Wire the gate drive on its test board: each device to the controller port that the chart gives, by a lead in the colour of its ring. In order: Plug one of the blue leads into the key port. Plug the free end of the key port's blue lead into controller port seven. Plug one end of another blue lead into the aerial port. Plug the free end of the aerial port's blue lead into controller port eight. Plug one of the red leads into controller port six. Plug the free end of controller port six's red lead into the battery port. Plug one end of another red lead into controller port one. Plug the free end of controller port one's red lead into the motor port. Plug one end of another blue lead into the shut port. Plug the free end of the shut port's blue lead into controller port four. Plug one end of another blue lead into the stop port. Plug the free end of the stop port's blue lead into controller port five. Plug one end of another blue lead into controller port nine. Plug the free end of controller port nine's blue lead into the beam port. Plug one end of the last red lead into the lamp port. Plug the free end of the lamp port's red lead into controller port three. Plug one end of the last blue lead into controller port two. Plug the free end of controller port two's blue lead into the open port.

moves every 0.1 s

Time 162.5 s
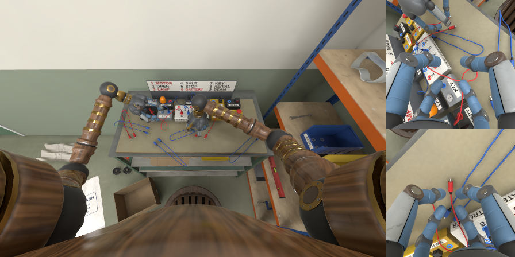C560 R507706365500600500486500599034t500473679i527500679m500527679r473500679e597644313 L444677377571571500500500400058t500539679i539500679m500462679r461500679e375649276 E500560

hold
R498503496500499500500
R496508493
R493515487500498500500
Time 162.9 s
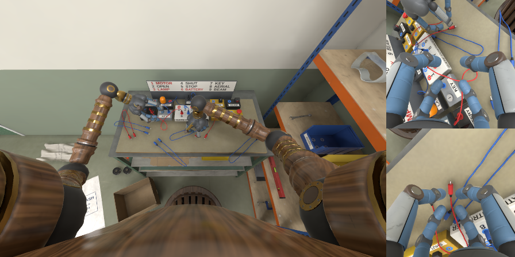C560 R506708363500600500485500599034t500473679i527500679m500527679r473500679e597644313 L444677377571571500500500400058t500539679i539500679m500462679r461500679e375649276 E500560

R490522484500497500500
R492527487
R496527492501498500500e495506495
R499519497e498503498
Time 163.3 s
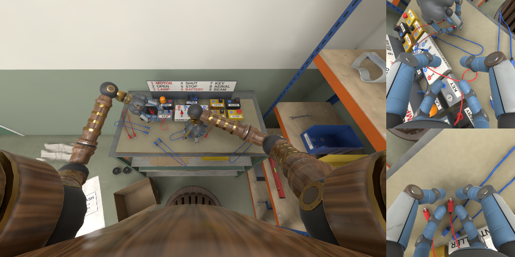C560 R502719359501600500482500598034t500473679i527500679m500527679r473500679e594648310 L444677377571571500500500400058t500539679i539500679m500462679r461500679e375649276 E500560

R500510498e499501499
R501503499
hold
hold
hold
